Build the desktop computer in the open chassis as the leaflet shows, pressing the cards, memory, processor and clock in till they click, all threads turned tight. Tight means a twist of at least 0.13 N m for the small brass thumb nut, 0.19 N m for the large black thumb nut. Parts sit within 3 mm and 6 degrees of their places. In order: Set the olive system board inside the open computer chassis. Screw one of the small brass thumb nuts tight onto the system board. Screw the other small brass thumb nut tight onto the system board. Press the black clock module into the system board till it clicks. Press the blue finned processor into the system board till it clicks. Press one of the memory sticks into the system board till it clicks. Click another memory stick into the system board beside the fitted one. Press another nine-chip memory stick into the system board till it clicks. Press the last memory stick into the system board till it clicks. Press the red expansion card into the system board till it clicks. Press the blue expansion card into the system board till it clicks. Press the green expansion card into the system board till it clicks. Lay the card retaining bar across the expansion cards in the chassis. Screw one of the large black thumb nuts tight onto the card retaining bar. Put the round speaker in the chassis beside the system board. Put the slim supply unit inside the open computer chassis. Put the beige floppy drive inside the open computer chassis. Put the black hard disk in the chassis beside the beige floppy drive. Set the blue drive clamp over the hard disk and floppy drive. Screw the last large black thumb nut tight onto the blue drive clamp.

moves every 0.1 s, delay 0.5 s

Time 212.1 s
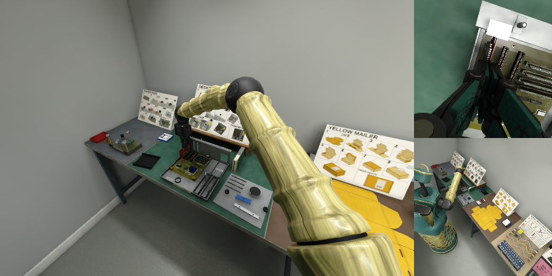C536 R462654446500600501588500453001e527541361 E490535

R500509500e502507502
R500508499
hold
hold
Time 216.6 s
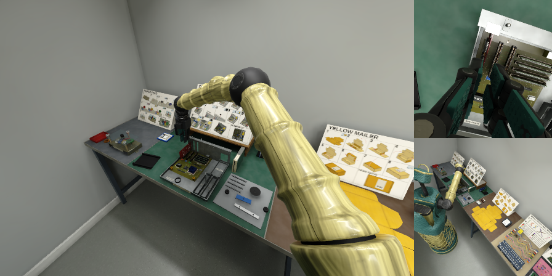C536 R462640445500600500588500453013e529534358 E490535

R560487499e548483494
R561487499e547484492
R562486499e545485490
R562487498e544487489
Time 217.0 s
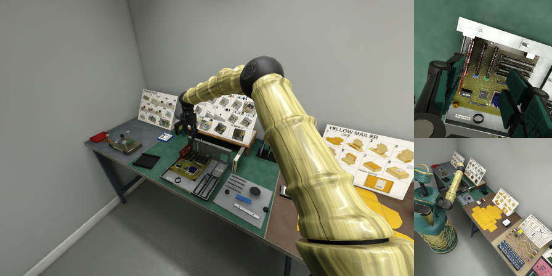C536 R473633445500600500588500453055e536527357 E490535

R562487499e543489488
R562487499e541490487
R561487498e540492486
R561486499e540493485
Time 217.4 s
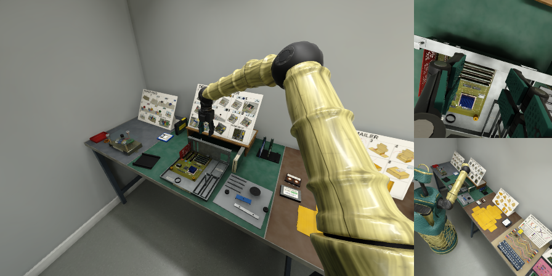C536 R499628445500600500588500453055e556519354 E490535

R561487499e539495484
R561487499e537497485
R561487498e536498484
R561487499e535500484
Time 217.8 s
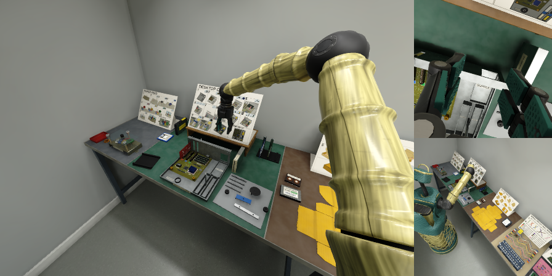C536 R527622445500600500588500453055e575514349 E490535

R561490499e533503485
R560501499e531507488
R555516499e528514493
R538534499
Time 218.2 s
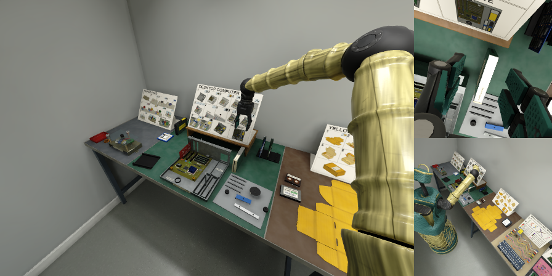C536 R554617445500600500588500453055e593512343 E490535

R519546500
R505545500
R499536500
R498522499
